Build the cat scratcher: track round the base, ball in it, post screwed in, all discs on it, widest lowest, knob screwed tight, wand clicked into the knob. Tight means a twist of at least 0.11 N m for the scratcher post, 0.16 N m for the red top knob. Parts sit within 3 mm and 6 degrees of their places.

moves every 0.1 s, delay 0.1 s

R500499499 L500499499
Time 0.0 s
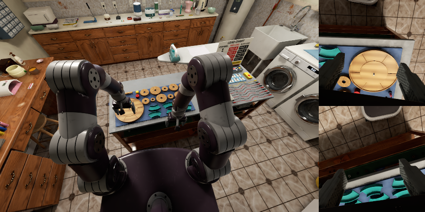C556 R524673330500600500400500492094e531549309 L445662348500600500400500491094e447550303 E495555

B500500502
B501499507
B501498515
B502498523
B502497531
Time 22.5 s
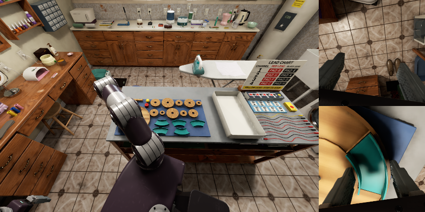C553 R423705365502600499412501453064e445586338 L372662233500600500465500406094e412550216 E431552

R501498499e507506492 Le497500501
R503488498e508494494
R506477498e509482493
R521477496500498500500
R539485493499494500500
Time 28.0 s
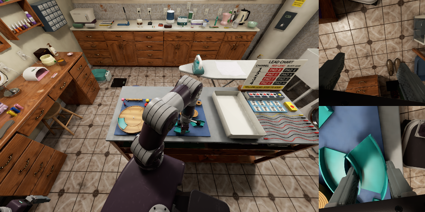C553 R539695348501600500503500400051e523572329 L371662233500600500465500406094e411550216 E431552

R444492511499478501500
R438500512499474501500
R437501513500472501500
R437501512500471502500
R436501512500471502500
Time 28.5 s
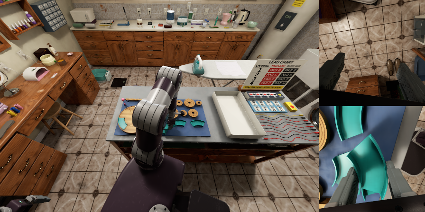C553 R511694354502600499544499410051e501569336 L371662233500600500465500406094e411550216 E431552

R436502512501472502500
R438502512501474502500
R443502511500477501500
R450503510500482501500
R459504508500487502500
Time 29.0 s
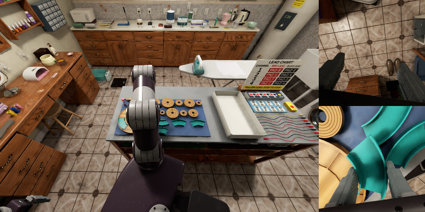C553 R479696361502600500580498440051e479572340 L371662233500600500465500406094e412550216 E431552

R468504506500492502500
R482502502
hold
hold
hold
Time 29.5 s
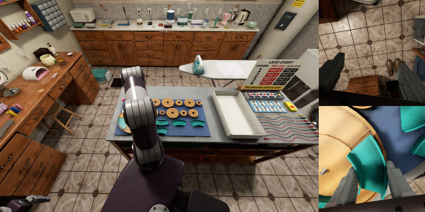C553 R467697363500600499585500447051e474574341 L371662233500600500465500406094e412550216 E431552

hold
R501503501500499500500
R501507502
R501510501
R501511499
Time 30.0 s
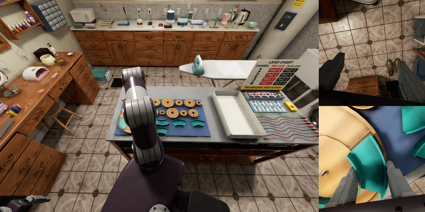C553 R467700364500600499585499448051e474577342 L371662233500600500465500406094e411550216 E431552

R501510499
R501508499
R500504499
hold
hold
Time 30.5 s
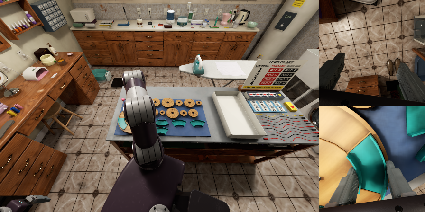C553 R467704364500600499585499448051e473580344 L371662233500600500465500406094e411550216 E431552

R501500499500500500513
hold
hold
hold
R501497499
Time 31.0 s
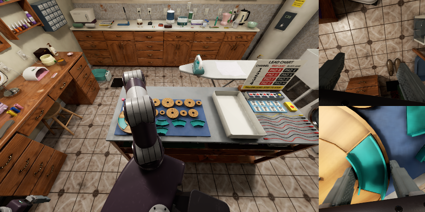C553 R468704364500600499585499448064e473580344 L371662233500600500465500406094e412550216 E431552

R503485499
R509475499501501500500
R526478500501507500500
R545488501500514500500
R559496502499521500500
